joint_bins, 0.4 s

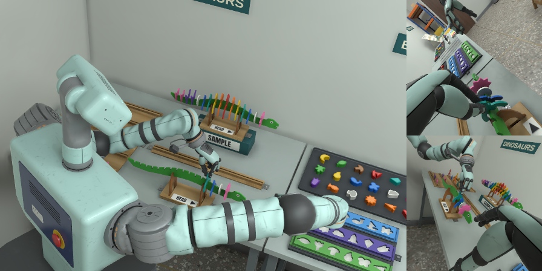R joints 95 58 -129 70 -149 -69 -69, 500 -236 172, -32 32 -89, 41 89 17, 81, tips 13 -10 103, 18 89 104, 3 90 105. L joints 40 19 -26 95 78 -95 10, 492 39 138, 1 -1 -100, -46 89 -2, 0, tips 13 -32 105, 14 -44 106, 6 -37 57. Torso joints 311. Base. Camera -416 -813 1354, 54 53 -65, 74 -67 7

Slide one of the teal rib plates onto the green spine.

128 128 128 128 128 128 128 255 128 128 128 128 128 128 128 128 128 127 128 128 127 127 130 126 1 128 128 128 128 128 128 128 128 128 128 128 128 128
